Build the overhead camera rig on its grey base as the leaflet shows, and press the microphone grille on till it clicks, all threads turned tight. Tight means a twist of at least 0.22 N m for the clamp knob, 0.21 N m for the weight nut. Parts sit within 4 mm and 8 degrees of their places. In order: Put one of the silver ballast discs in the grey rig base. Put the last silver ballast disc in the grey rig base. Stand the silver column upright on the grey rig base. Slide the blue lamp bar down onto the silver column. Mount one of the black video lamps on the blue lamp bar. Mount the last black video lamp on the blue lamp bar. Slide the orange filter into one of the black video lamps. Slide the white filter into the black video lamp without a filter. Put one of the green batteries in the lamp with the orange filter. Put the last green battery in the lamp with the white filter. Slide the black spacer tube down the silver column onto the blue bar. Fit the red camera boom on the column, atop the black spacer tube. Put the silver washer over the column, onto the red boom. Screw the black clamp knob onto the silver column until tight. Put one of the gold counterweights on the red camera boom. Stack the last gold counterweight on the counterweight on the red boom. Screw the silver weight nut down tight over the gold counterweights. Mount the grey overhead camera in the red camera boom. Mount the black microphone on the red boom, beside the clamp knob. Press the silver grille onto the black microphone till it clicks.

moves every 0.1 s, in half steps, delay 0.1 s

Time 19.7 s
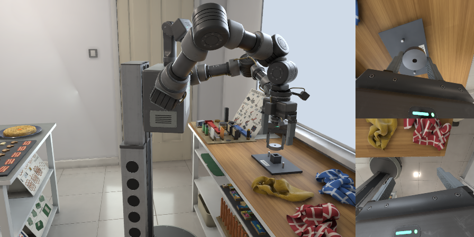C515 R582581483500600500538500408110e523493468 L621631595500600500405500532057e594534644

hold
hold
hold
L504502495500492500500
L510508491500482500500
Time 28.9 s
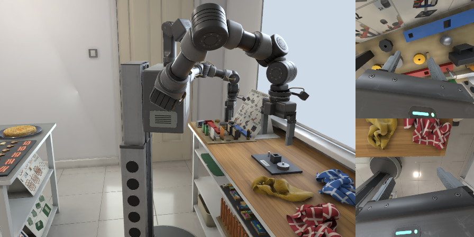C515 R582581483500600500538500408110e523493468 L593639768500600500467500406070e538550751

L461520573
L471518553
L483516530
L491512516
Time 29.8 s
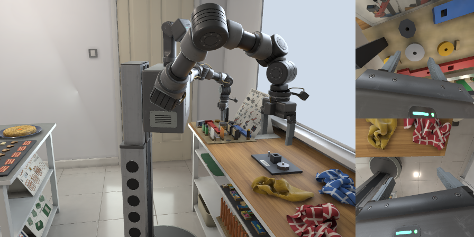C515 R582581483500600500538500408110e523493468 L585645783500600500467500406070e538553751

L498546499e506528496
L497554501500502500500
L502544501
L500526500
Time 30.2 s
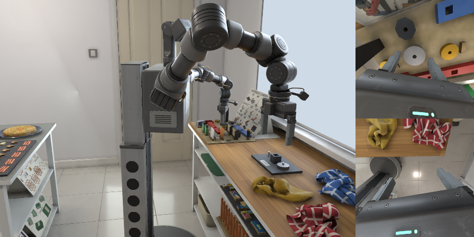C515 R582581483500600500538500408110e523493468 L585653783499600500466500406070e540558750

hold
hold
L500498500501500498494
L500500500
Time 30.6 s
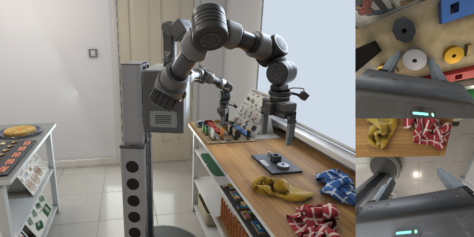C515 R582581483500600500538500408110e523493468 L585655783500600500466500406070e539558750

hold
hold
hold
hold
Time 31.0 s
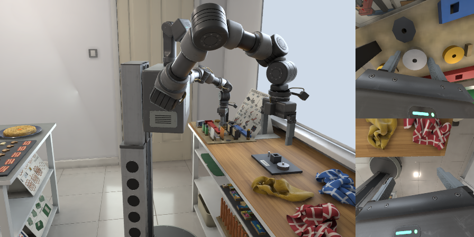C515 R582581483500600500538500408110e523493468 L585655783500600501466501406069e539558750

hold
hold
L500500500500500500460
L500500500500500500460
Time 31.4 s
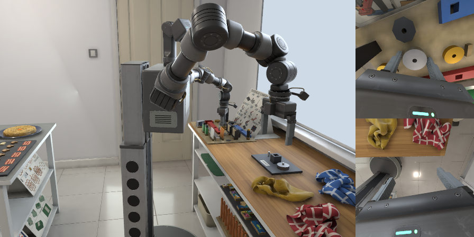C515 R582581483500600500538500408110e523493468 L585655783500600500466501406056e539558750

L500500500500500500490
L500500500500500500490
L500500500500500500490
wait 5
L502480496
L506458492
L518442473
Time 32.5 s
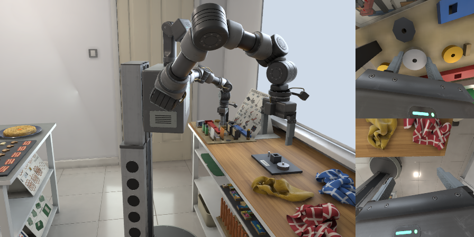C515 R582581483500600500538500408110e523493468 L585652782500600501466501406056e538557751

L529438451
L543442427
L550448410
L555456399
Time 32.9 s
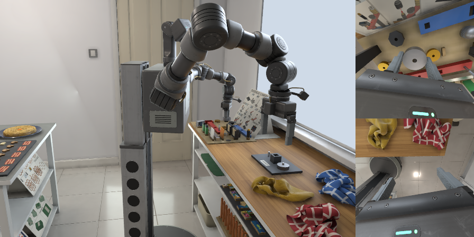C515 R582581483500600500538500408110e523493468 L593641769501600501466501406056e538553751

L552460396
L550464391
L549468388e544472477
L544472388e550470473
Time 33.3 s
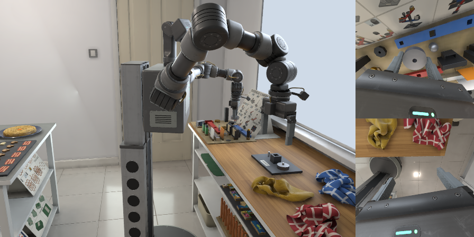C515 R582581483500600500538500408110e523493468 L603634748500600501466501406056e545549748

L542472388e552464469
L537474385e553466466
L537474385
L533478384
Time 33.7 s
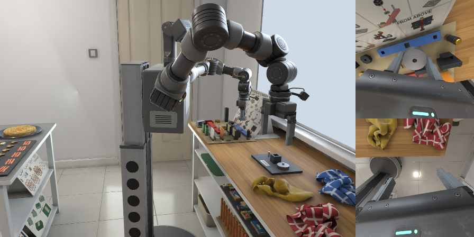C515 R582581483500600500538500408110e523493468 L611629725501600501466501406056e555543741

L530482385e559472453
L529482384e558468448
L527482383500498500500e561476443
L524484380500494500500e559486440
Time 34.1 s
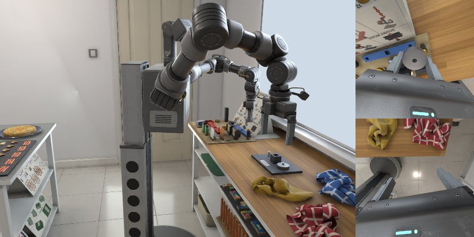C515 R582581483500600500538500408110e523493468 L617626702500600501466501406056e567538731

L520488378497492501500e561486432
L518490380497490501500e557474426
L515494381500488500500e554474423
L513494380501486498500e553486420
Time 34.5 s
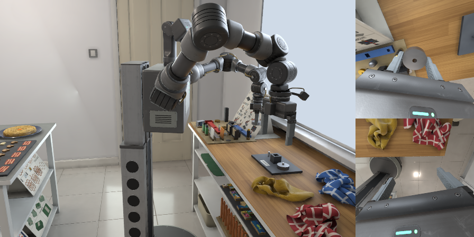C515 R582581483500600500538500408110e523493468 L621625681500600500472500404056e576535720

L508498378500486500500e551500419
L504504380498486499500e545502417
L502512380498486499500
L498520384500488500500
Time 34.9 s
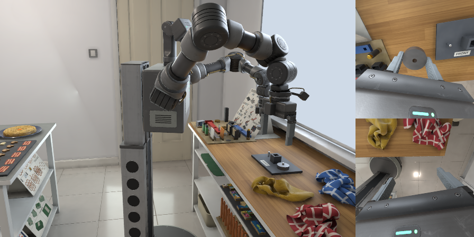C515 R582581483500600500538500408110e523493468 L622626656500600500482500402056e587534704

L497528388500488500500
L493540402500490500500
L492548421500492500500
L494552448498494499500
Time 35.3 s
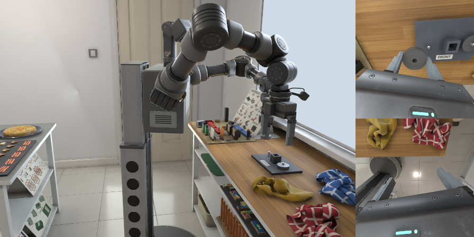C515 R582581483500600500538500408110e523493468 L621634633500600501490501400056e595541682

L496548472
L498534490
L497520497
L498508499500500500500
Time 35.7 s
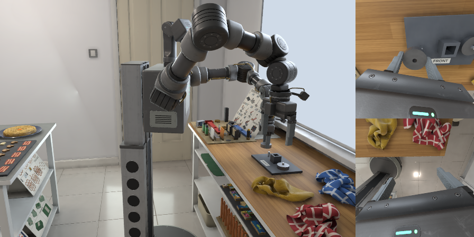C515 R582581483500600500538500408110e523493468 L621642629500600500492500400056e597547679

hold
L500496500
L500496500
hold
L504498495
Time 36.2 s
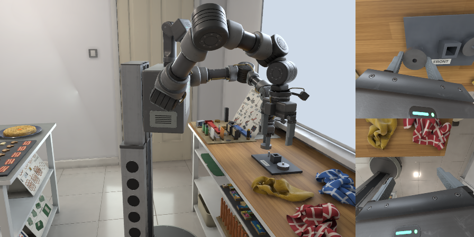C515 R582581483500600500538500408110e523493468 L621642629500600500492500400056e597547679

L513498484
L518502477
L517506479
L510510487
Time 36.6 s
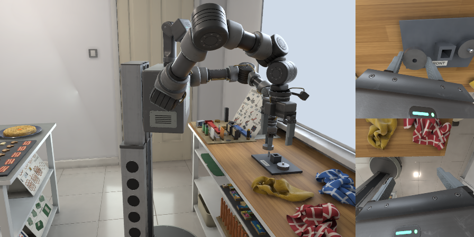C515 R582581483500600500538500408110e523493468 L623643626500600500492500400056e597547675

L504512495
L500514500
L499516502
L500514500
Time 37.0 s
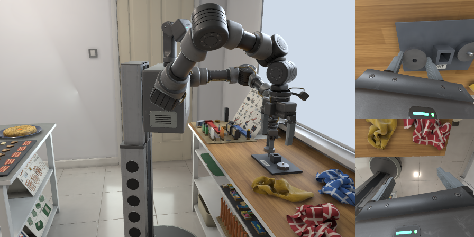C515 R582581483500600500538500408110e523493468 L624646625500600500492500400056e598550673

hold
hold
hold
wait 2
L500512500
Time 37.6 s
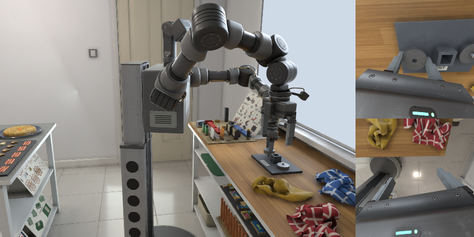C515 R582581483500600500538500408110e523493468 L624648625500600500492500400056e598551673

L500526500
L500532500
L500524500500498500500
hold
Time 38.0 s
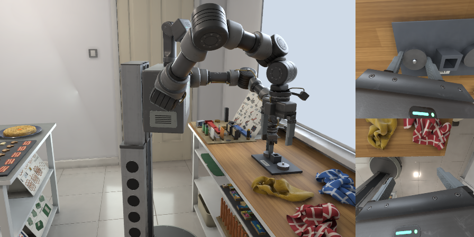C515 R582581483500600500538500408110e523493468 L624654625500600500492500400056e598555672

hold
hold
hold
L500502500498500499510
hold
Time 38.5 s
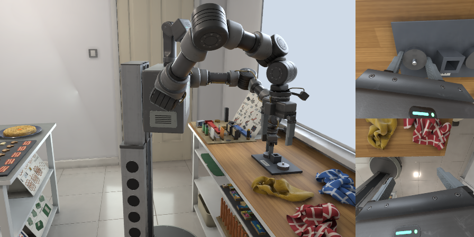C515 R582581483500600500538500408110e523493468 L624654625500600500492500400056e598555672

hold
L500502500500500500500
hold
hold
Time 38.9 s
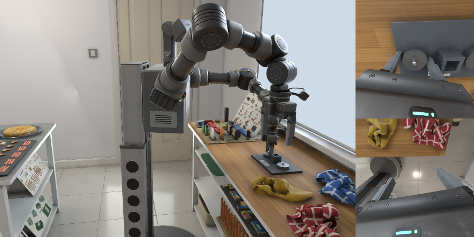C515 R582581483500600500538500408110e523493468 L624654625500600500492500400066e598556672

L497476501e501476503
L497452501
L500428500
L498422499
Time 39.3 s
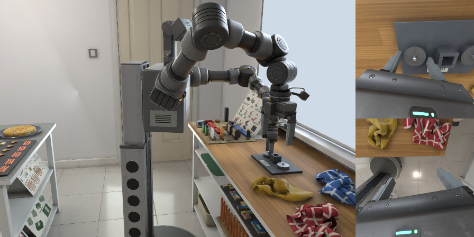C515 R582581483500600500538500408110e523493468 L624646625500600500492500400066e598549673

L502428501
L500448500
L500468500
L499482502
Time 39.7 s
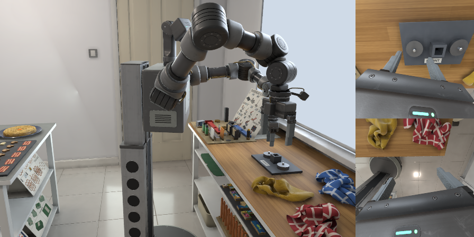C515 R582581483500600500538500408110e523493468 L624635625500600500492500400066e597542675

L500490500
L500496500
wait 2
R500498500 L500498500
R500490500 L500492500
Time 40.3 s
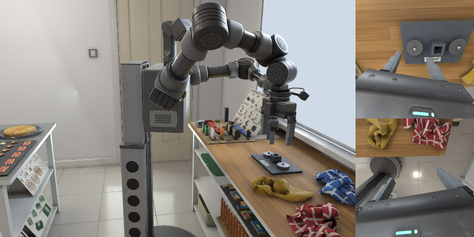C515 R582581483500600500538500408110e523493468 L624633625500600500492500400066e597541675

R500480500e499482502 L500480500e499478497
R499470502e500470500 L500470500e501466498
R499460502e501458498 L500458500e501456498
R498452499e500454500 L499454502e500454500
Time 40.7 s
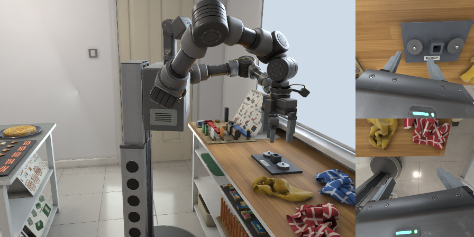C515 R582576483500600500538500408110e523487468 L624629625500600500492500400066e597535674

R500444500e497450503 L500444500e499448502
R500448500e497452503 L500448500e500452500
R500450500e499454502 L500450500e500452500
R500454500e500456500 L499454502e500456500
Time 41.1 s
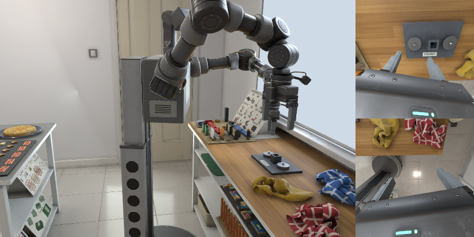C515 R582566483500600500538500408110e522478469 L624618625500600500492500400066e597525675

R500458500e500456500 L500456500e500456500
R500458500e500458500 L500458500e500458500
R500458500e500458500 L498460499e501458498
R500458500e501458498 L500458500e500458500
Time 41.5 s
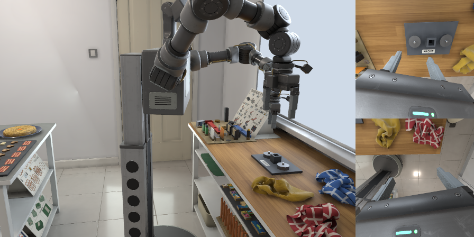C515 R582558483500600500538500408110e522471469 L624611625500600500492500400066e597519675

R499458502e500456500 L500456500e500458500
R500458500e500456500 L500458500e500458500
R500454500e500456500 L500456500e500456500
R500456500e501456498 L499456502e500456500
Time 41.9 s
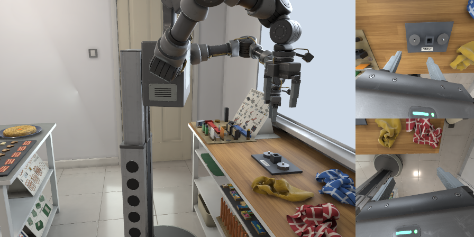C515 R582549483500600500538500408110e523462469 L624602625500600500492500400066e597510675

R499454502e500454500 L500452500e500454500
R498454499e500454500 L500454500e500454500
R498454499e500454500 L500454500e501454498
R500454500e500454500 L497456501e500454500
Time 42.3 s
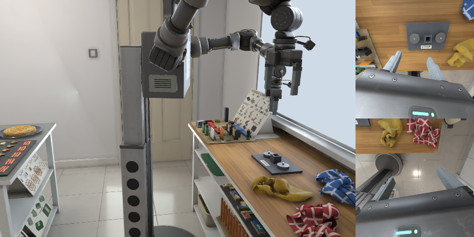C515 R582539483500600500538500408110e522451469 L624591625500600500492500400066e597498675

R500454500e500454500 L498454499e500454500
R500454500e500454500 L500454500e500454500
R500452500e500454500 L500452500e500454500
R499454502e500456500 L500454500e500454500
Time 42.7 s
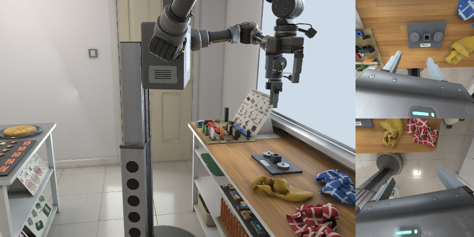C515 R582531483500600500538500408110e522444469 L624583625500600500492500400066e597491675

R499460502e501458498 L500460500e500458500
R500470500e504462495 L500470500e501464498
R500480500e503474497 L500480500
R500490500
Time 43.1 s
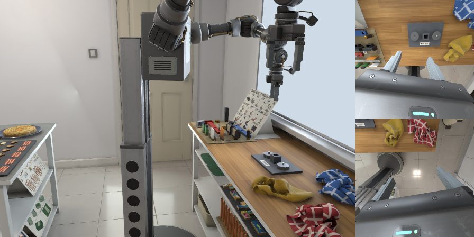C515 R582522483500600500538500408110e523434468 L624575625500600500492500400066e597482674

hold
hold
hold
L499498502
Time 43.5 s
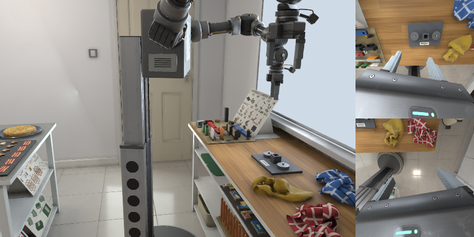C515 R582522483500600500538500408110e523434468 L624574625500600500492500400066e597482674

hold
B500500502
B500500510
B500500521
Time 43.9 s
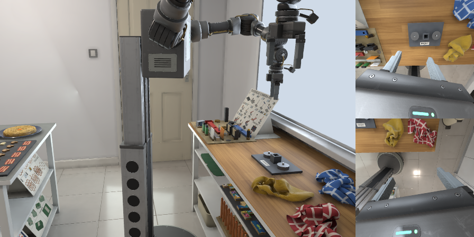C515 R583522484500600500539500408110e524434469 L624574626500600500493500400066e596482676

B500500533
R502498505 L500500506 B500500544
R503498508 B500500554
B500500563
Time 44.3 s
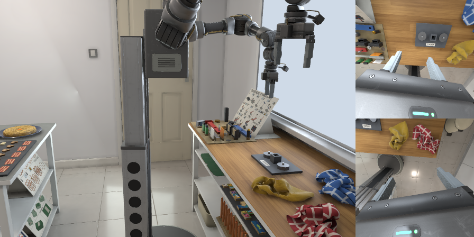C515 R597522497500600500550500413110e540434475 L619574644500600500506500400066e586482690

B500500570
L499500502 B500500574
B500500578
R499498502 B500500579
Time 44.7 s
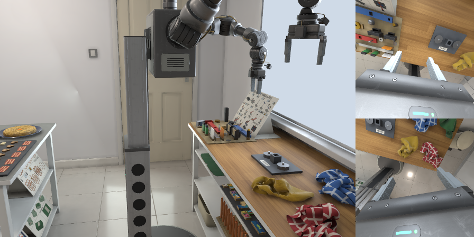C515 R616522526500600500568500426110e566434492 L606574674500600500527500404066e564482711

B500500579
L497498501 B500500578
B500500575
B500500568
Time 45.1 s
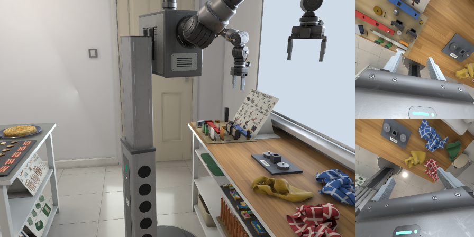C515 R630522559500600500583500444110e588434514 L586574701500600500548500412066e536482727

B500500561
B500500551
R500500496 L502498496 B500500542
B500500532
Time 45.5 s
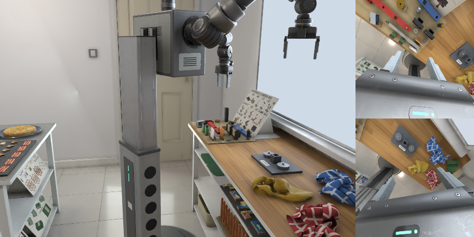C515 R634521584500600500591500458110e600434533 L569574717500600500562500421066e515482735

R500500494 B500500520
L502500496 B499500508
R500500494 L503500497 B493500501
B485500499
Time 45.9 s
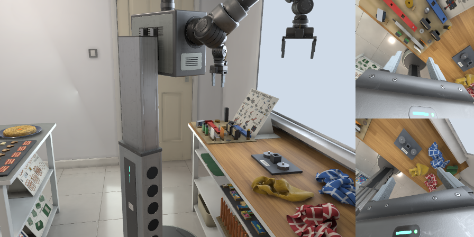C515 R634522589500600500592500461110e602434536 L564574720500600500564500424066e510482735

B482500499
L492494494 B488500499
B496500495
B500500487
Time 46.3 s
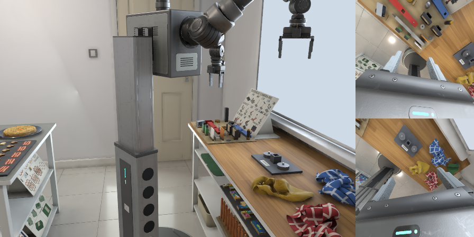C515 R628521583501600500592500461110e598434533 L559573715501600500564500423066e506482732

B501500476
R510506502 L510504502 B501500464
R499500491 B500500454
L496494488 B500500446
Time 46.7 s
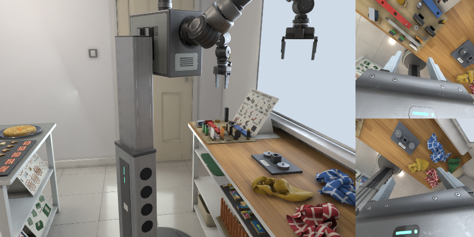C515 R629522570500600499588500452110e591434521 L573575708500600500556500417066e520482728

R491496490 B500500438
B500500431
L503502503 B500500426
B500500422
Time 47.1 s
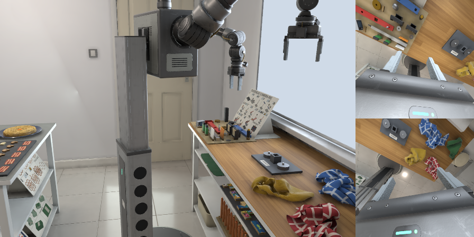C515 R619521539500600500576500436110e574434499 L592574685500600500539500408066e545482716

L501500498500502500500 B500500419
B500500418
R493498495 B500500419
B500500420
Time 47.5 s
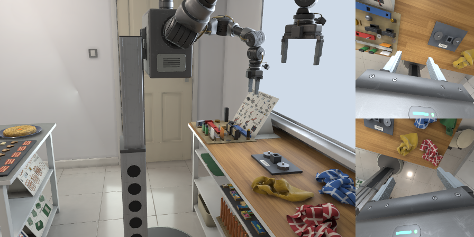C515 R602522506500600500559500419110e548434478 L610574654500600500515500401066e571482696

B500500423
B500500429
B500500434
B500500441
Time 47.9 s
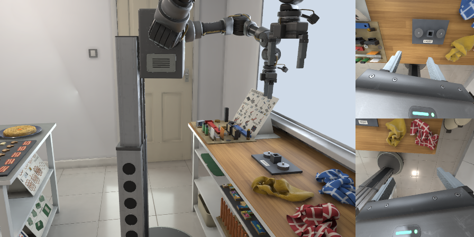C515 R580522481500600500540500408110e521434465 L619574624500600500494500400066e591482673

R499500502 L499498502 B500500450
B500500460
L500500504 B500500470
R504498506 L502502505500498500500 B500500479
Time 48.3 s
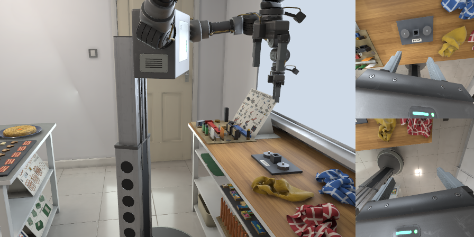C515 R565522469500600500529500404110e507434461 L621574607500600500482500402066e598482660

L502500505 B500500491
R503498503 L500500504
hold
hold
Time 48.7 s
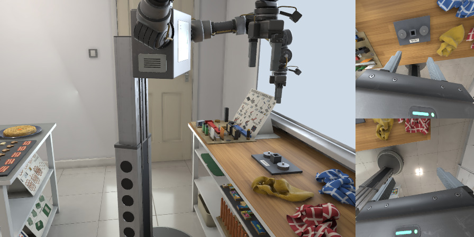C515 R562522467500600500527500404110e502434460 L622574604500600500480500402066e600482656

hold
hold
L487510521498492499500
L476522548496484500500
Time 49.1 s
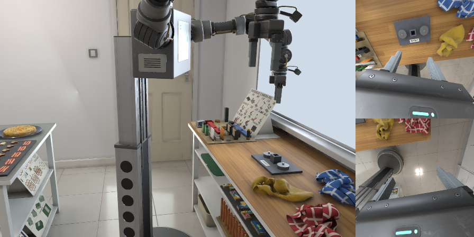C515 R563522467500600500527500404110e502434460 L621575605500600500482500402066e600482658

L464536576492474499500
L459542589489466500500
L456546595489462500500
L459544589488462502497
